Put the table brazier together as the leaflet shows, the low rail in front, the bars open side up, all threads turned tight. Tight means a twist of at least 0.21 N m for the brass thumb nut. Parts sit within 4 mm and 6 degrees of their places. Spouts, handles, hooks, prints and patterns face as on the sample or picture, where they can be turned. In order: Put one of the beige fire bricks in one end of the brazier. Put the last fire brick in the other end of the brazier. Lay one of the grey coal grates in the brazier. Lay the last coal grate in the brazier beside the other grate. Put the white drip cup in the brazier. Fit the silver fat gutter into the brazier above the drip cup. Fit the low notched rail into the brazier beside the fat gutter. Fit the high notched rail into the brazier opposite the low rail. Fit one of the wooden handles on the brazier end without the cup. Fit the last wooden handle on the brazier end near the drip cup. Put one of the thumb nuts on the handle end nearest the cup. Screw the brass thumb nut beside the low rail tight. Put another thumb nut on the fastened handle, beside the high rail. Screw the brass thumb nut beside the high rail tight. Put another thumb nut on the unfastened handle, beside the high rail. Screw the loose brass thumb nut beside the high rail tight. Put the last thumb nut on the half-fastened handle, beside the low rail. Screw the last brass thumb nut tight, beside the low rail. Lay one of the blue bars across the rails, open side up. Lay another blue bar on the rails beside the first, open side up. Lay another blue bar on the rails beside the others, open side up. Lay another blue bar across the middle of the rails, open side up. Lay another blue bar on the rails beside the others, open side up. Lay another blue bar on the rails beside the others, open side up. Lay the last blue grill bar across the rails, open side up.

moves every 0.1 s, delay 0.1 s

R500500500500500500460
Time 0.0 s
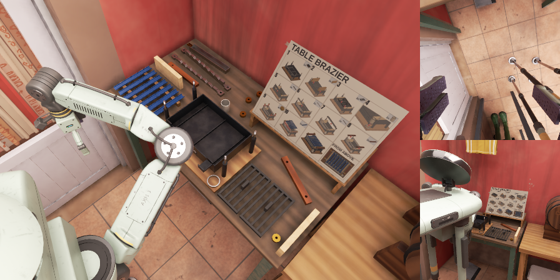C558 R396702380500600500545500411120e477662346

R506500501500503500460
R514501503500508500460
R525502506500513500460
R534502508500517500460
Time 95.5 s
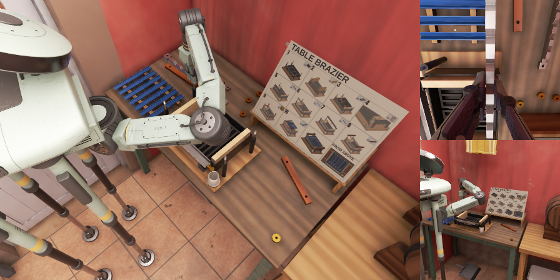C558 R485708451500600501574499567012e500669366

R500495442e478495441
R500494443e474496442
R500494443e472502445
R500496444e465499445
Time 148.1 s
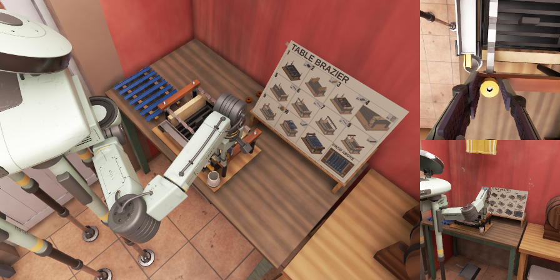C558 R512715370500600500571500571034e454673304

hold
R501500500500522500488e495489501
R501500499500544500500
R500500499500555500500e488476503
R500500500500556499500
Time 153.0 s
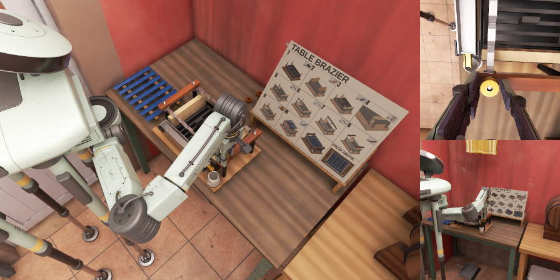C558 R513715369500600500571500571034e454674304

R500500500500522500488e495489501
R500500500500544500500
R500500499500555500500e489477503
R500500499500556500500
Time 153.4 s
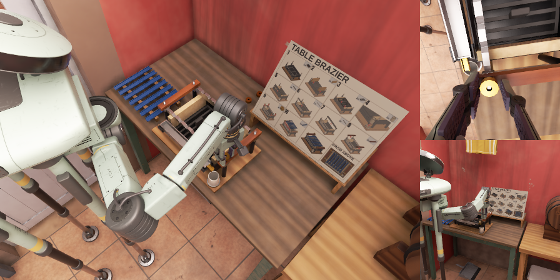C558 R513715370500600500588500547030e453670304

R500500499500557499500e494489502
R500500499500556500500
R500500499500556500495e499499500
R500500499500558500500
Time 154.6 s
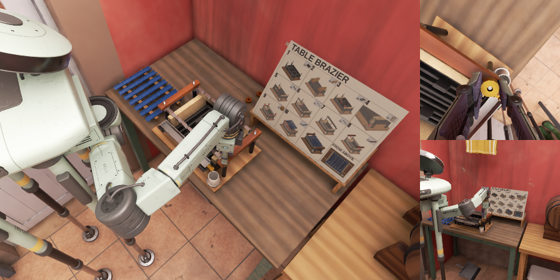C558 R512715369500600500470500405025e450665305

R499500500500520500500
R499500500500519500500
R499500500500519500500
R499500501500521500500e501501500
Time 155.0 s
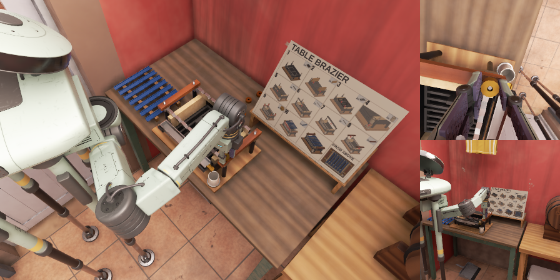C558 R512715369500600500439500420025e449664305

R499500501500532500500e502503499
R499500501500546500500e503506499
R499500501500554500500
R499500501500553500500e499497501
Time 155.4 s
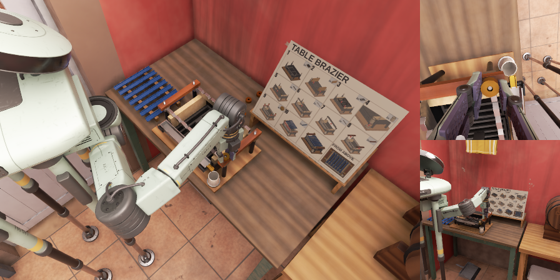C558 R512715369500600500410500456025e450664305

R499500501501541500500e501502499
R499500501501528500500
R500500501500520500500
R500500501500519500500
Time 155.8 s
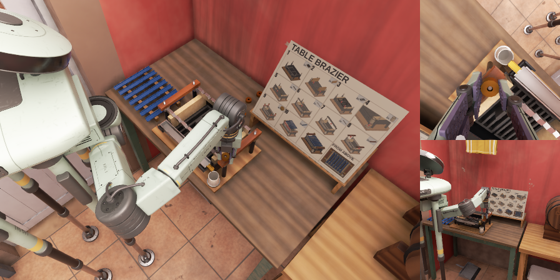C558 R512715369500600500401500514025e450664305

R500500501500518500500
R500500501500514500510e502503500
R500500501500489500508
R500500501500462500500
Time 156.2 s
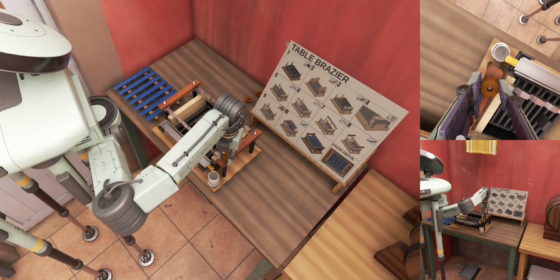C558 R512715369500600500407500536026e449662306

R500500500500447500500
R499500500500445501500e510523496
R500500500500444501500e504510498
R500500499500444500500e501504499
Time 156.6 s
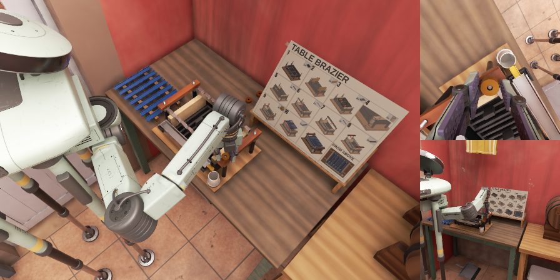C558 R512715370500600500401500485034e453672304

R500500499500444500500e499499500
R500500499500443500500e500501500
R500500500500444500500e499498500
R500500500500442500500e500500500
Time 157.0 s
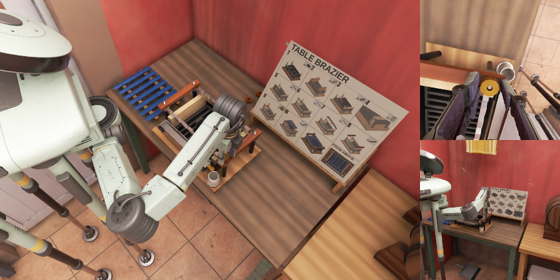C558 R512715369500600500449500414034e453673304

R500500500500443500500e499498500
R501501500500444500500e500501500
R501500499500444500500e500498501
R500500500500444500500e501501500
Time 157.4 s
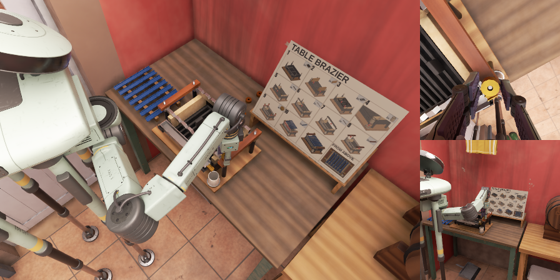C558 R512715369500600500526500404034e453673304

R500499500500444500500e500499500
R500500500500443500500e501501500
R501500500500444500500e502504500
R501500500500443500500e501501500
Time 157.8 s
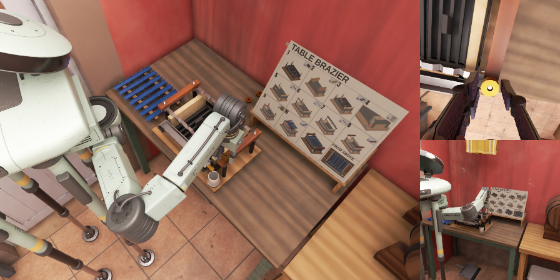C558 R512715369500600500582500442034e453673304

R500500500500444500500e501502500
R500500500500444500500e499498500
R500501501500444500500e500500500
R501500501500447500500e499495501
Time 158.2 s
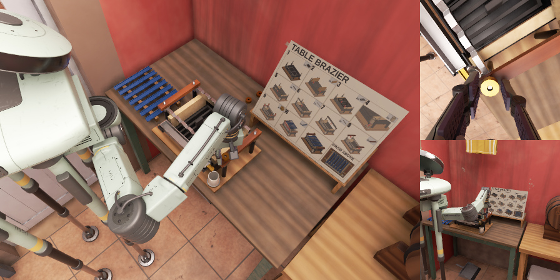C558 R512715369500600500596500528034e454674304

R500500501500466500500
R500500500500485500500
hold
hold
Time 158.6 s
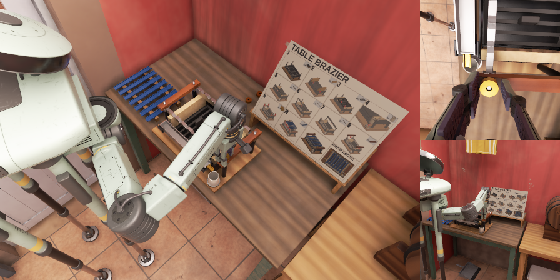C558 R513715370500600500570500571034e454673304

R500500500500523500488e494488501
R500500499500545500500
R499499499500555500500e488475504
R500499499500556500500e492484503
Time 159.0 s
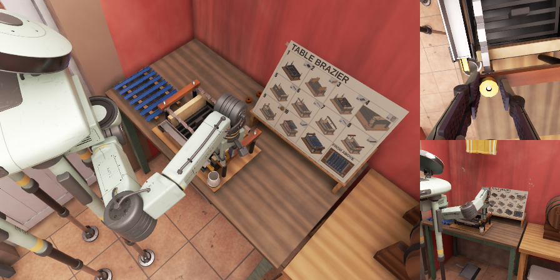C558 R513715369500600500588500547028e452669304

R500499500500557500500e495490502
R500499500500557500500e499498500
R500499500500556500495e499498500
R500499500500556500500e501503499
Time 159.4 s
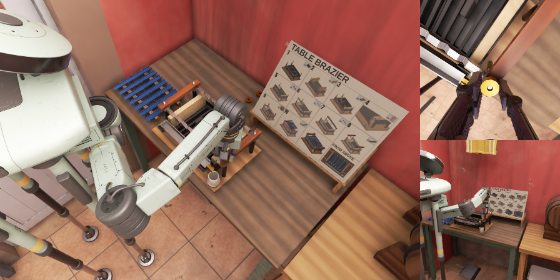C558 R512715369499600500595501470025e450665305

R500499500500556500500
R500499500500554500500e501502500
R500499500500541500500e502503500
R500499500500529500500
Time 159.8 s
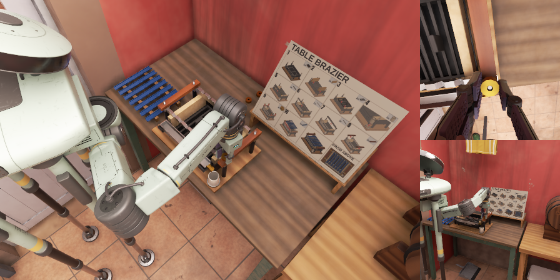C558 R512716369500600500548500412025e449664305

R500499500499521500500
R500499500499519500500
R500499500500518500500e500500500
R500499500500521499500e502506499
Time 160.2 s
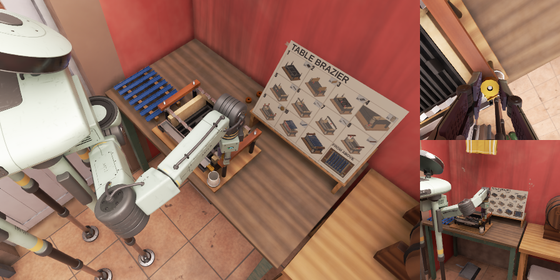C558 R512716369499600500517500402025e449664305

R500499500499533500500e502502500
R500499500500547500500e501501500
R500499500500554500500e499496501
R500499500499557500500e500499500
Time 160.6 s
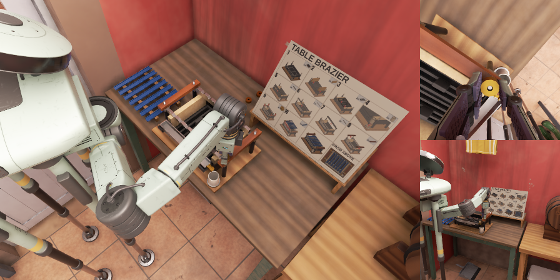C558 R512716369500600500470500405025e450665305

R500499500499556500500e502502500
R500499500500557500500e500500500
R500499500500557500500e500498501
R500499500500556500500e499497501
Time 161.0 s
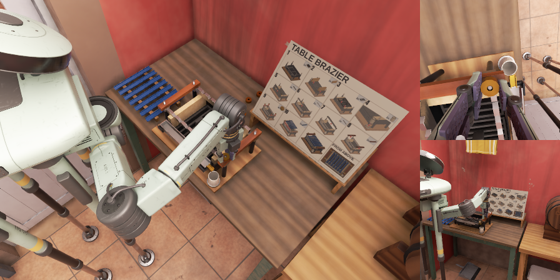C558 R512716370500600500411500455025e450665305

R500499500500557500500e497493502
R500499500500549500510e500498501
R499499500500513500508
R499499500500472500500
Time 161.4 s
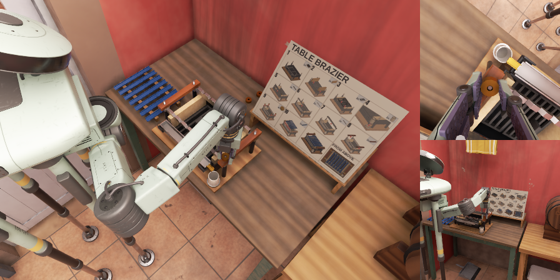C558 R512716370500600500404500529026e449663305

R500500500500449500500
R500501500500445500500
R500500500499443500500e504508499
R500500499499444500500e501501500
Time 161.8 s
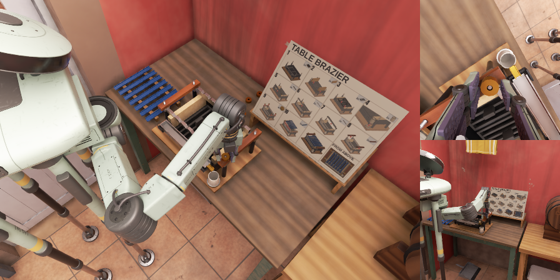C558 R512715370500600501403500475033e453673303

R499500499499444500500e498495501
R500501500500443501500e502503500
R500500500500443500500e498497500
R501499500500443500500e501501500
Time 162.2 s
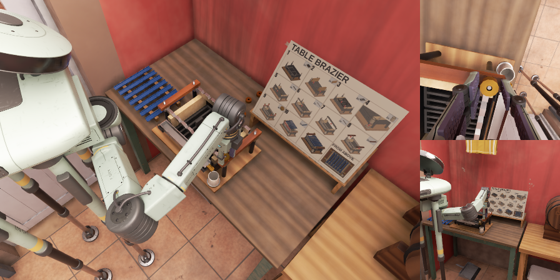C558 R512716369500600500449500414033e453673304

R500500499500443500500e500500500
R501500500500443500500e502503500
R500500500500444500500e499499500
R500500500500444500500e500500500
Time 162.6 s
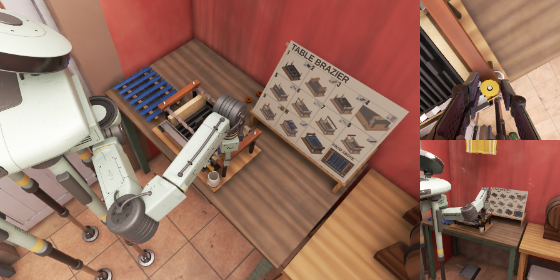C558 R512715369500600500526500404033e453673303

R500500499500444500500e499499500
R501500500500444500500e500500500
R501500500500444500500e500498501
R501500500500443500500e501499501
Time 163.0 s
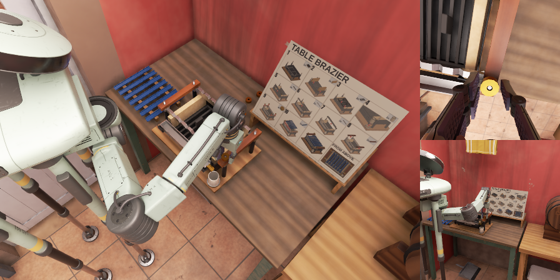C558 R512715369500600500587500451033e453673303

R500500500500444500500e499498500
R500500501500444500500e501501500
R500500501500443500500e501499501
R500500500500448500500e500499500
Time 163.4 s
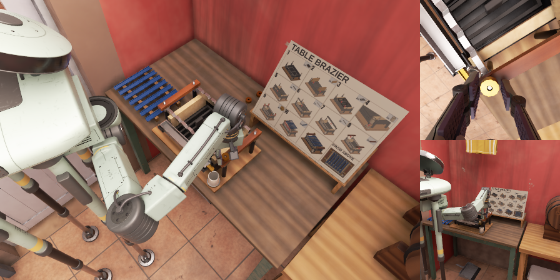C558 R513715369500600500596500528033e453673304

R500500500500466500500
R500500500
hold
R500500500500500500500
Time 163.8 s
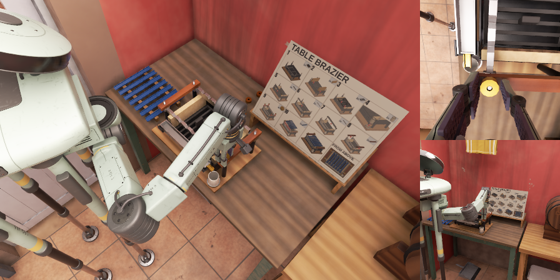C558 R513715369500600500571500571033e454673304

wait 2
R500500500500521500483e495488502
R500500500500543500500
R500499499500554500500e489476504
R500499500500555500500
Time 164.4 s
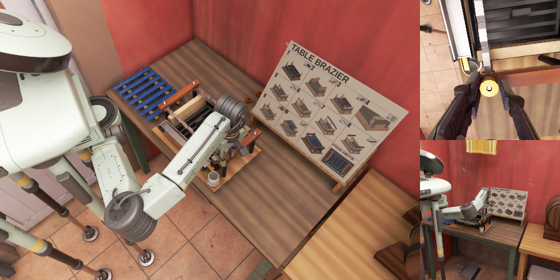C558 R513716369500600500587500549027e452670304

R500499500500555500500e495490502
R500499500500554500500e498497501
R500499500500555500500e500502499
R500499500500555500500e499498500
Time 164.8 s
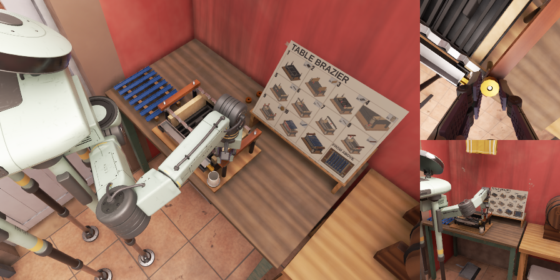C558 R512716369499600500597501475025e450665305

R500499500499554500500e501500500
R500499500499554500500e499497501
R500499500500555500500e500500500
R500499500500554500500e501503499
